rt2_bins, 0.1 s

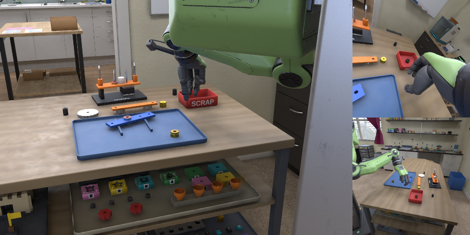R 388 -431 932, 1 -4 -100, 17 -98 4, 32, tips 15 23 124, 24 70 126, 6 70 126, -10 40 66. Base. Camera -135 445 1245, 51 -78 -36, -84 -54 -1

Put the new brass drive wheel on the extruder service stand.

0 125 137 128 129 129 141 171 128 128 128 128 128 128 128 128 128 128 128 128 128 128 128
